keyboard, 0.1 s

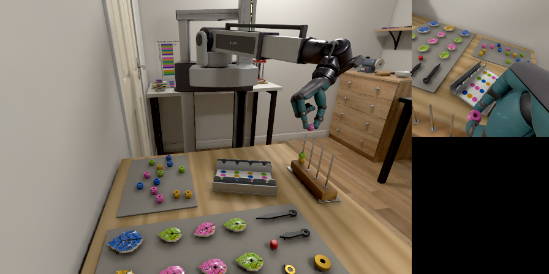R 287 215 567, 5 90 -42, -99 0 -11, 0, tips 15 33 121, 16 61 122, 7 33 70, -8 29 64, -17 31 56. Camera 372, -1 40 92, 100 2 0

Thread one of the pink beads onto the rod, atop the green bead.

> a2 f4 w3
